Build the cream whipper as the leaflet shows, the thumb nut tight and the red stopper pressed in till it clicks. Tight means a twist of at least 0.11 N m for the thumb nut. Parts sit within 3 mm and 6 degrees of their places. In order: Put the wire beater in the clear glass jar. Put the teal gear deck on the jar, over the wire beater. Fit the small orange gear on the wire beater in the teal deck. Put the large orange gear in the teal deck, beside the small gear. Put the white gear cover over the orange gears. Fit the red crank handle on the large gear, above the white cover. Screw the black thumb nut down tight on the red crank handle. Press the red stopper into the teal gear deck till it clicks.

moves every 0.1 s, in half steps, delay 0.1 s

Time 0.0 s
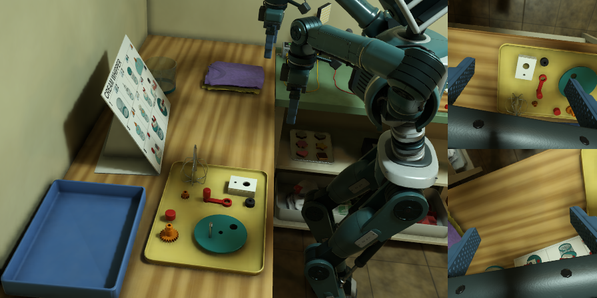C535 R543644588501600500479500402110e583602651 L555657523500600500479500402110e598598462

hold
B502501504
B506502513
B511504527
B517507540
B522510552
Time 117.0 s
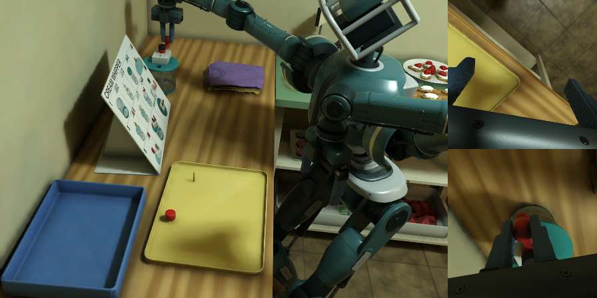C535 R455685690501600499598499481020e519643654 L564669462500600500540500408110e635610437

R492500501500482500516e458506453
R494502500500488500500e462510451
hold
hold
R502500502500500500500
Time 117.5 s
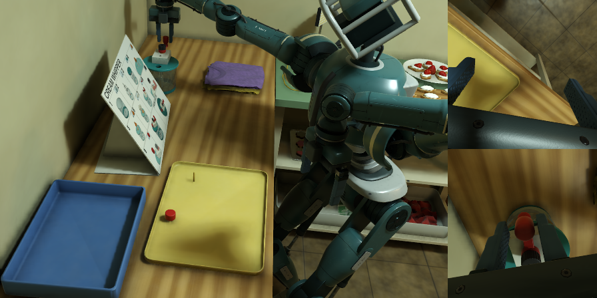C535 R453685690500600500600500493036e512644646 L564669462500600500540500408110e635610437

hold
hold
R495490490e522486524
R494478478e539478543
R496466468
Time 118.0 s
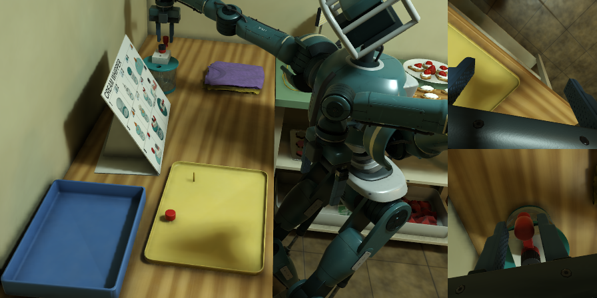C535 R453685689501600500600499493036e514643648 L564669462500600500540500408110e635610437

R497464460500498500504
R509476455500490500500
R523488456500482500500
R531494458500478500500
R520496470500484500500
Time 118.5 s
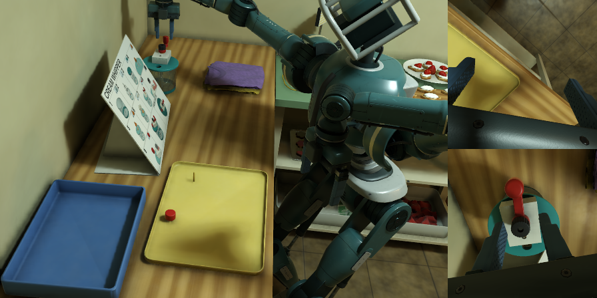C535 R455678679501600500600499500040e525640659 L564669462500600500540500408110e635610437

hold
hold
hold
R506498471498498500500
R514492443498496500500
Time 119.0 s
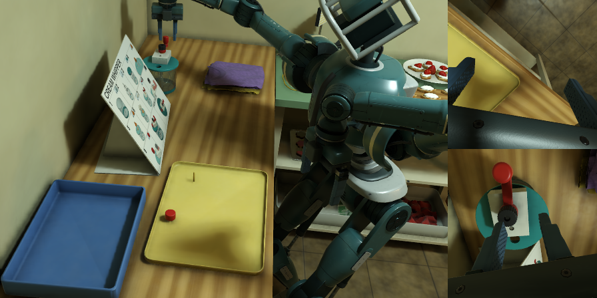C535 R458677675501600500600499507040e529643664 L564669462500600500540500408110e635610437

R522488418498496500500
R526488398496496500500
R527492382496494500500e509504507
R529496373496492500500e504494502
R528500368496492498500
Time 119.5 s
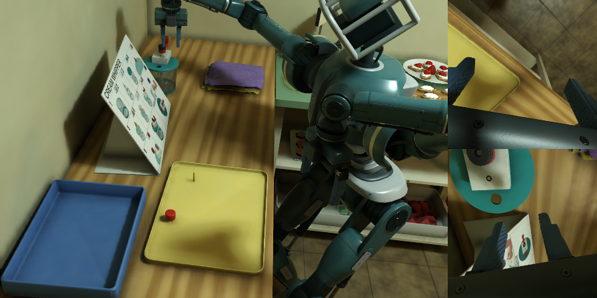C535 R463675652500600498599500511040e533645666 L564669462500600500540500408110e635610437

R528504368494492498500
R526510368494492498500
R524512368494492498500
R522514366494492498500
R522518366496494498503e465462459
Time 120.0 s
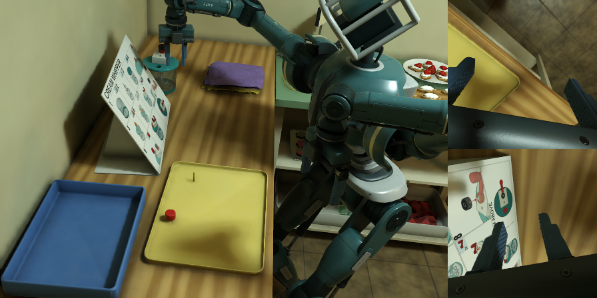C535 R471676617501600495598500519040e529641663 L564669462500600500540500408110e635610437

R522520368496494498500e462458451
R520522368494492500500e457462441
R518526366494492500500e455468431
R516528366494492498500e452472421
R514528367494492498500
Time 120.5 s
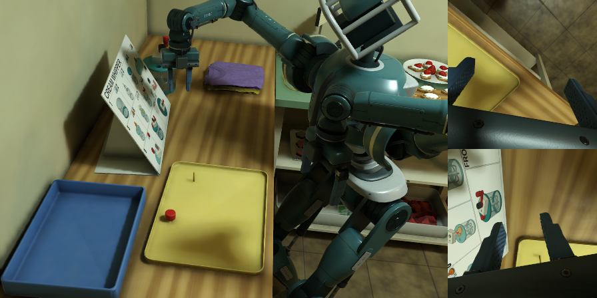C535 R477682582502600492597500525043e518631648 L564669462500600500540500408110e635610437

R514528367494492498500
R512532369496494498500
R510534367496494498500
R508536367494492500500
R506538367494492500500
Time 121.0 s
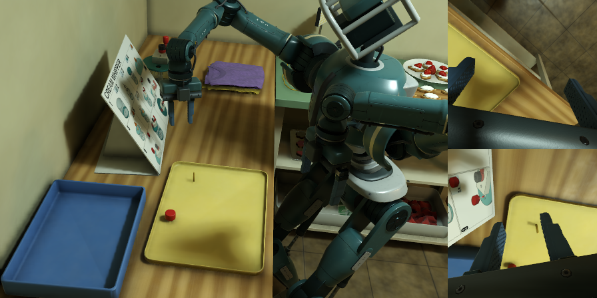C535 R481691543504599489595499532043e505628616 L564669462500600500540500408110e635610437

R504540369496492500500e485516379
R500540370496492498500
R496542370494494498500
R492544372494494500500
R487544387496494500500
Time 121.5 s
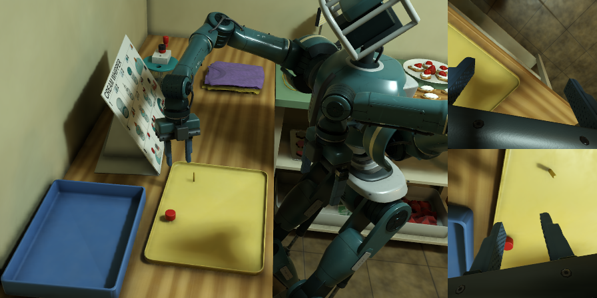C535 R482701512506599487592499538043e502634590 L564669462500600500540500408110e635610437

R483538403496494500500
R482530427496496500500
R484522449
R490514473498498502500
hold
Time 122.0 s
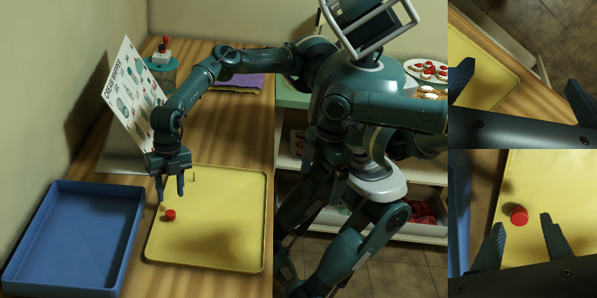C535 R478710488508599485591500542043e509648563 L564669462500600500540500408110e635610437

R498500498
R498498500500500500500
hold
hold
R504518494
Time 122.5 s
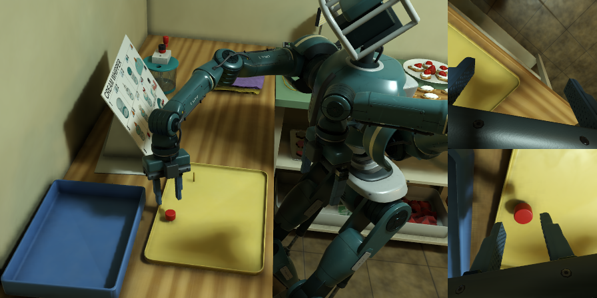C535 R478710488507599484590500543043e509648563 L564669462500600500540500408110e635610437

R505534488
R505540486
R503536490
R504532494
R502526496
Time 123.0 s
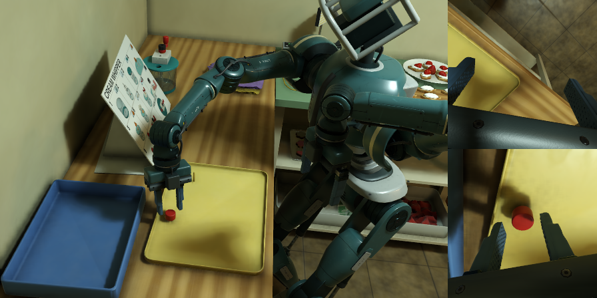C535 R479718485507599484590500543043e511653559 L564669462500600500540500408110e635610437

R502516498
hold
R500500500
R500500500500500500460
R500500500500500500460
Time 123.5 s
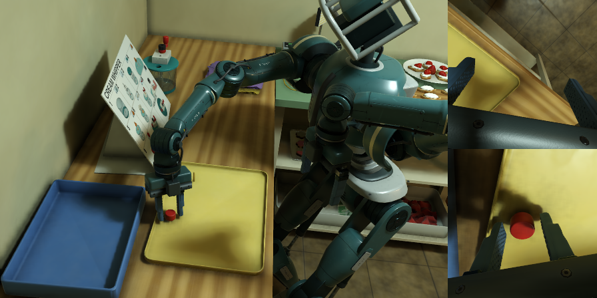C535 R479721485507598484590500543043e511655559 L564669462500600500540500408110e635610437

R500500500500500500461
hold
hold
hold
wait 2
R500476500
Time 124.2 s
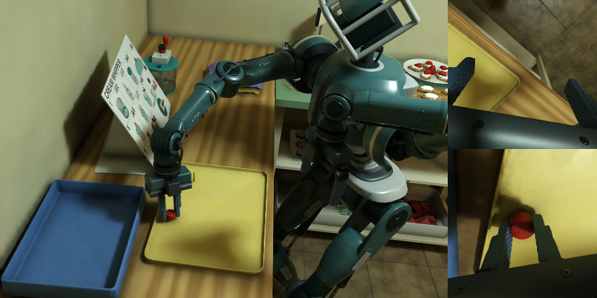C535 R479721485507598484590500543027e511655559 L564669462500600500540500408110e635610437

R502452504
R506446528500502500500
R512450555500506500500
R513450587498508498500
R512448607500510498500
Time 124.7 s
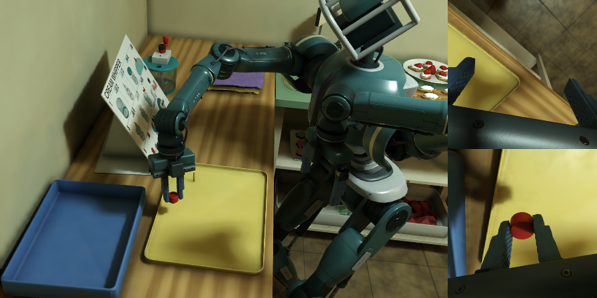C535 R481708496506598484592501540027e505642575 L564669462500600500540500408110e635611437

R507448622500510498500
R502454626500510498500
R496460631502512498500e504458626
R492462631502512500500
R488466631502510500500
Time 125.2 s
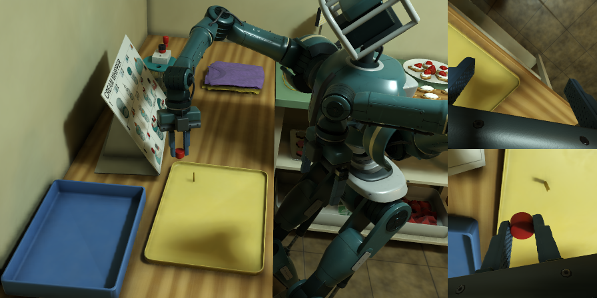C535 R481696530505598483596501530027e503630610 L564669462500600500540500408110e635610437

R486470633502510500500
R484474634502512498500
R482474634502512498500
R478476634502510500500
R476480634502510500500
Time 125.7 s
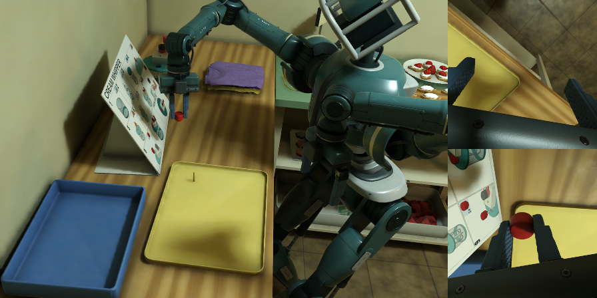C535 R478689562504598482598500521027e510630635 L564669462500600500540500408110e635610437

R476482634502512500500e551526584
R474484634502512500500e552528574
R472486634502512500500e547532563
R470488637502512500500e542538553
R466490637502512500500e539532543
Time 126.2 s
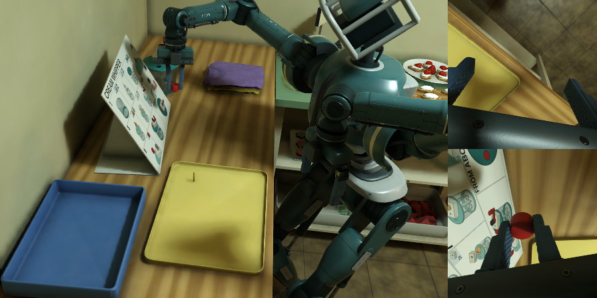C535 R471684597501598482599500510027e523638657 L564669462500600500540500408110e635610437

R464494635502512500500
R462496633502512500500
R460500633502512498500
R458504632502510500500
R454510628502510500500
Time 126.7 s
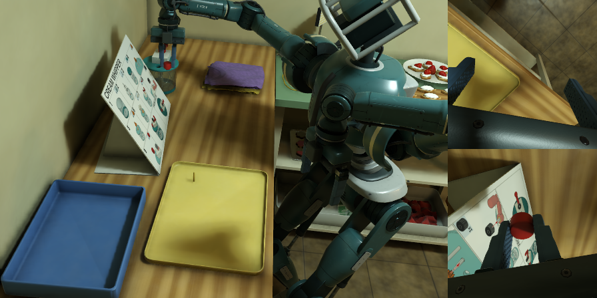C535 R460683636500598482600500499027e531646665 L564669462500600500540500408110e635610437

R454516612502510500500
R457520590502508500500
R468524561502506500500
R483526535e491496489
R493516517502502502500e498496498
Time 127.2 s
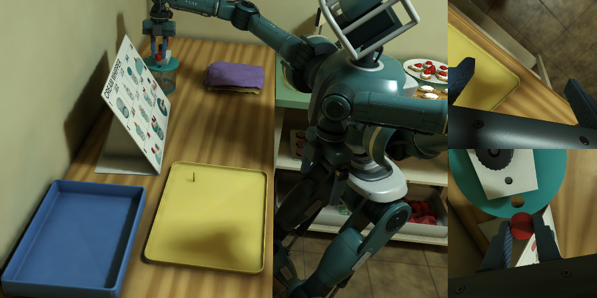C535 R451687656499598482600499493027e526645661 L564669462500600500540500408110e635610437

hold
R498500500
hold
R500502500
R502510500
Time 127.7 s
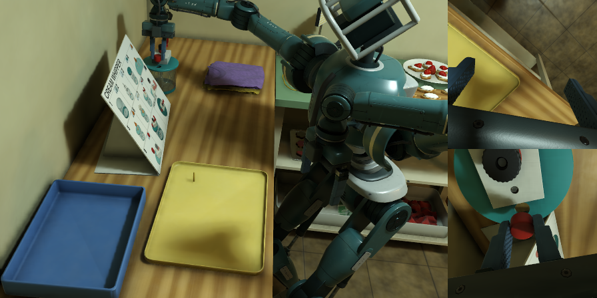C535 R450689657498599483600500492027e526644661 L564669462500600500540500408110e635610437

R502520500500500498500
R500524500
R500524500
R500522500
R500518500
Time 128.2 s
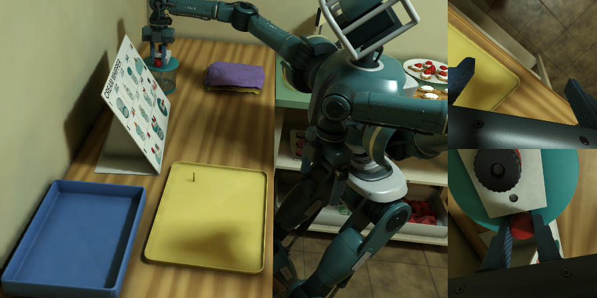C535 R451695657499599483600499492027e526646662 L564669462500600500540500408110e635610437

R500510500
R500506500
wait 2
R500514500
R500522500
R500530500
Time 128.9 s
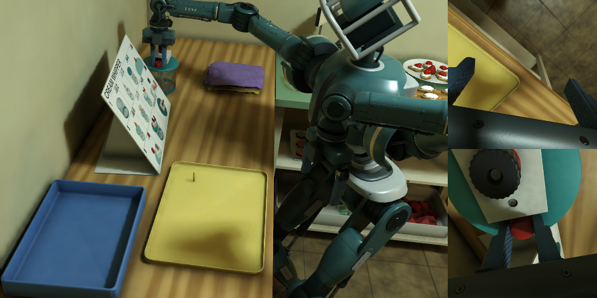C535 R451695657498598483600500492027e526647662 L564669462500600500540500408110e635610437

R500540500
R500546500
R500552502
R498554502
hold
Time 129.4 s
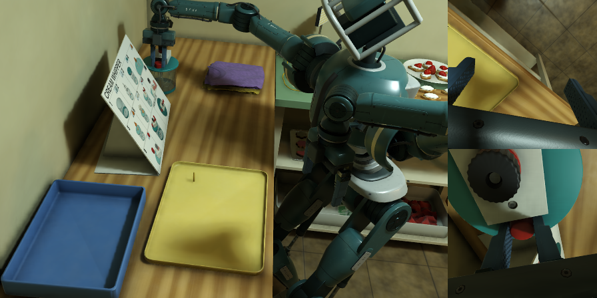C535 R451696656498598483600501492027e526647662 L565669462499600500540501408110e635610437

hold
R498538504
R498524504
R498510502
R500498500
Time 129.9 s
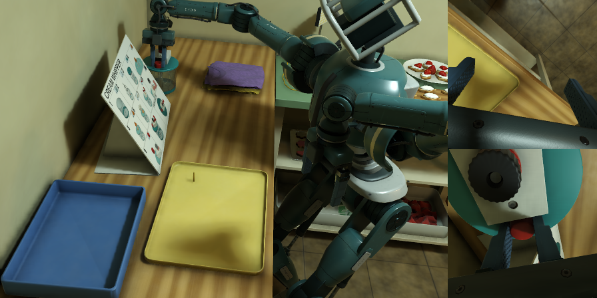C535 R451696657499598482600500492027e526647662 L564669462500600500540500408110e635611437

R498496500
hold
hold
hold
R500500498
R500502500502500502511
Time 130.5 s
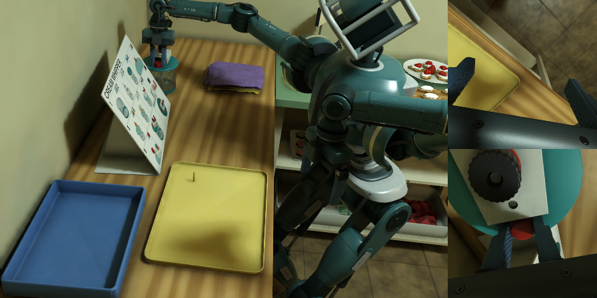C535 R451696657500598482600499492027e526647662 L564669462500600500540500408110e635610437

hold
R500502500
hold
R500496500
R500472500
R502446498500500500509
